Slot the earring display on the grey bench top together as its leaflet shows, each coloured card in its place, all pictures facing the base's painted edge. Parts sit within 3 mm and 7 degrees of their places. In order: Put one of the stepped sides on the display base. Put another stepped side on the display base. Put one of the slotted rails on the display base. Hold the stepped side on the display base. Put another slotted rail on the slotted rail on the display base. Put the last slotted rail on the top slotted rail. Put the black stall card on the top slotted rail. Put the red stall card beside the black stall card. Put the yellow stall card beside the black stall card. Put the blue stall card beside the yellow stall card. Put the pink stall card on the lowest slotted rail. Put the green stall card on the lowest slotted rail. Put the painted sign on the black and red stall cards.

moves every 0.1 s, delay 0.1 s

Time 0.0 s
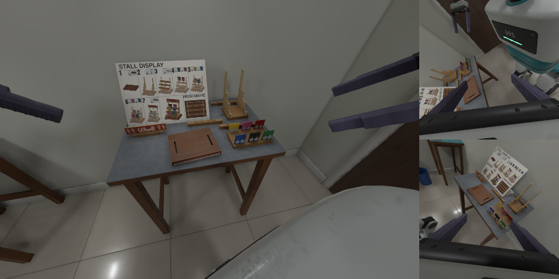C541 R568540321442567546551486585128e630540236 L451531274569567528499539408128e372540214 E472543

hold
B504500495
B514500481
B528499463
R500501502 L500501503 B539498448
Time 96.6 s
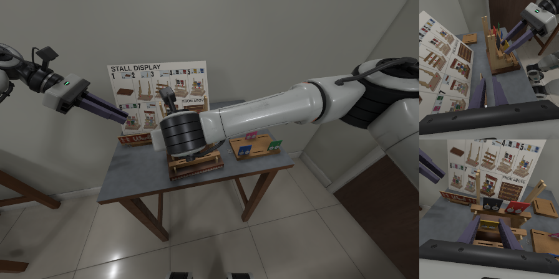C543 R475581339479568570596499529053e563524302 L427570351569570515521500402020e376549270 E501544

hold
R501492498
R502484495
R502479493
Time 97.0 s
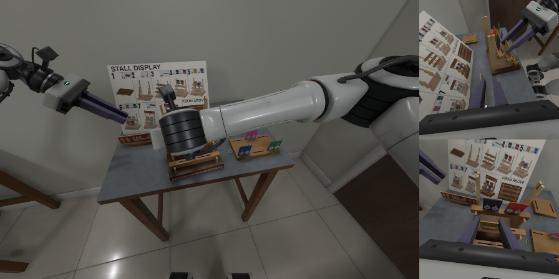C543 R475579339479568570596500529053e563524301 L427570351569570515521500402020e376549270 E501544

R503478492
R506476491e505482495
R512476492500501500500e510483495
R522485495
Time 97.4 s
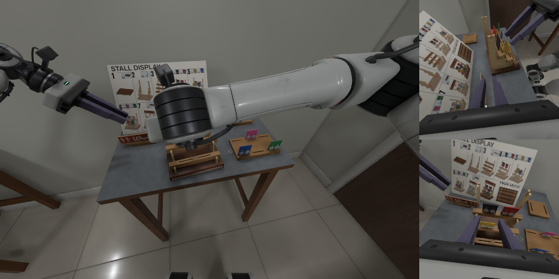C543 R477569335479568571596499529053e565517300 L427570351569570515521500402020e376549270 E501544

R534497501499502500500
R542507505
R545514507499502499500
R547518507500502499500e542511488
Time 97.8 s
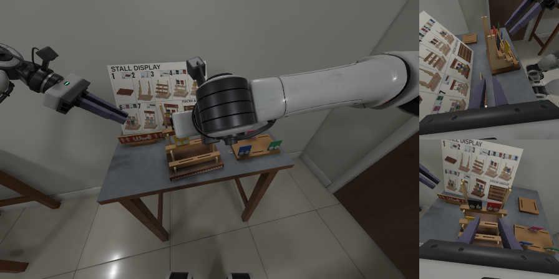C543 R493568335480568570596500527053e578517298 L427570351570570515521500402020e376549270 E501544

R547518505500502500500e543511484
R548516504499502500500e545512480
R548516502499502500500e543510476
R547517501499503500500e541512474
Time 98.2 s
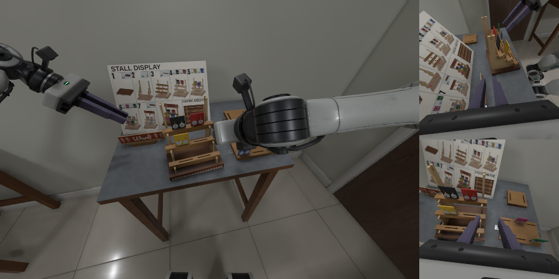C543 R514576338482569570597500524053e598522291 L427570351570570515521500402020e376549270 E501544

R545518502e537515472
R537521504499502499500e528514477
R526523505e518512484
R513520506
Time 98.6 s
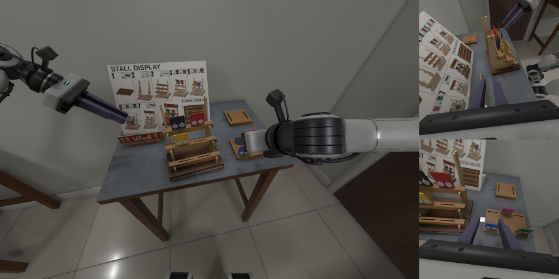C543 R531584339485570570598500522053e614528279 L427570351569570515521500402020e376549270 E501544

R505514505500501500500
R501507502
hold
hold
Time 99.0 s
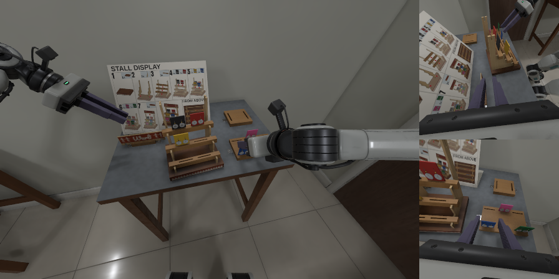C543 R533590340485570570598500521053e616531277 L427570351569570515521500402020e376549270 E501544

hold
hold
hold
R500499501
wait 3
R499508503
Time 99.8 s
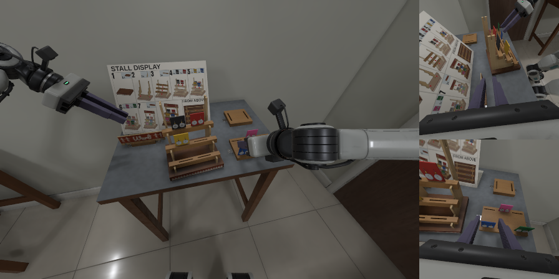C543 R533589340485570570598500521053e616531278 L427570351569570515521500402020e376549270 E501544

R499517506
R499522507
R498522507
R499517506
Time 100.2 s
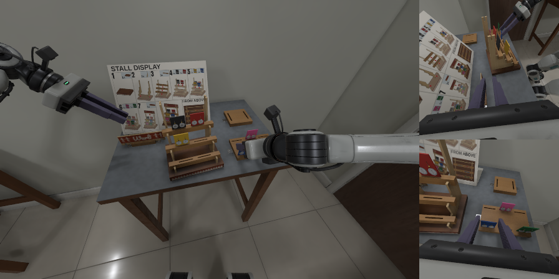C543 R533595342485570570598500521053e615535279 L427570351569570515521500402020e376549270 E501544

R499511504
R500505502
hold
hold
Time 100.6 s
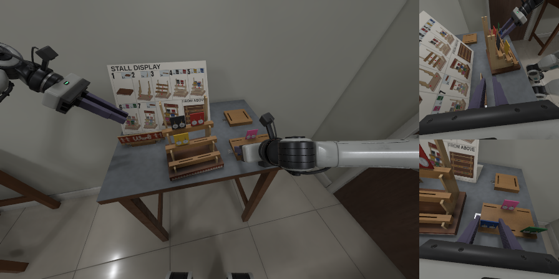C543 R533601344485570570598500521053e614538280 L427570351569570515521500402020e376549270 E501544

R500500500500500499483
hold
hold
hold
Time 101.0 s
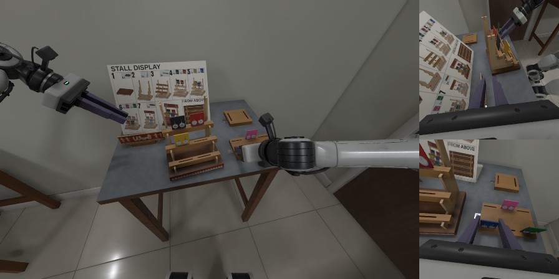C543 R533601344486570570598499521047e614538280 L427570351569570515521500402020e376549270 E501544

hold
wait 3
R500491499e501492500
R499480499e500487499
R493469497499499500500e498483501
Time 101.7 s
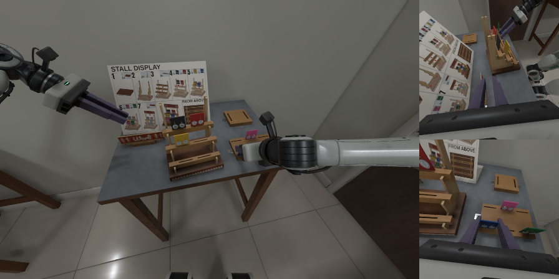C543 R533598344486570570598499521047e614537280 L427570351569570515521500402020e376549270 E501544

R485463497e493478506
R472463497499498500500
R460469497499497500500
R454475498498498499500
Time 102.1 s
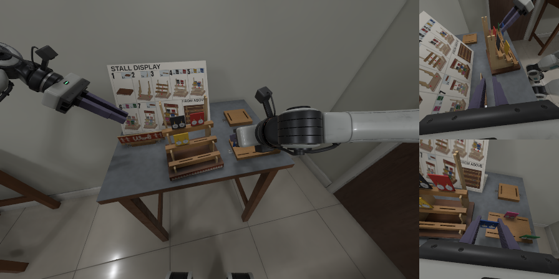C543 R523583343484571569597500523047e610528283 L427570351569570515521500402020e376549271 E501544

R451478500499498499500e457482525
R450481502499497500500e456485521
R452485503499497501500e457490517
R459495503499497501500e464494512
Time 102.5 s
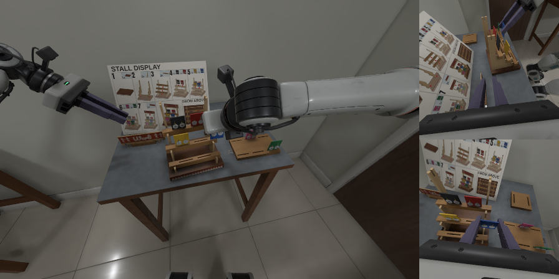C543 R502574343482573566596499527047e591521294 L427570351569570515521500402020e376549270 E501544

R468504503e472500509
R482511502500499500500e484505506
R493512501500499500500e492509504
R498508501e498507502
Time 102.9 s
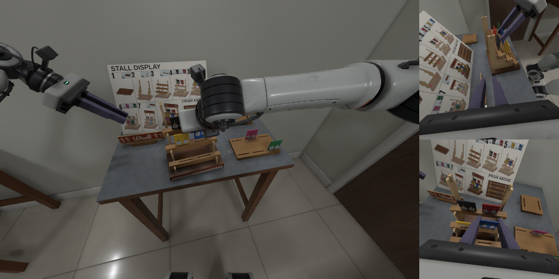C543 R491577344481573565596499529047e578521299 L427570351569570515521500402020e376549270 E501544

Re500501500
hold
hold
R500501499
